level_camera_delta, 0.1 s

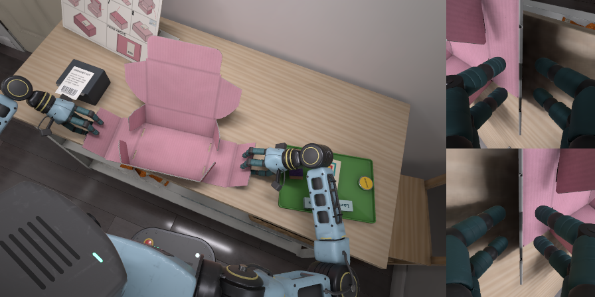R 130 812 284, -68 72 14, -70 -70 15, 28, tips 19 -22 131, 19 22 131, -19 22 131, -19 -22 131. L -369 811 396, 68 72 -16, -70 70 16, 28, tips 18 22 131, 19 -22 131, -19 -22 131, -19 22 131. Base. Camera 862, 5 92 38, 100 -6 0

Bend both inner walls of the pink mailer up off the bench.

R480514504497500487501i500500500m500500500r500500500 L519514495503500511501t500500501i500500500m500500500r500500501 B500500500
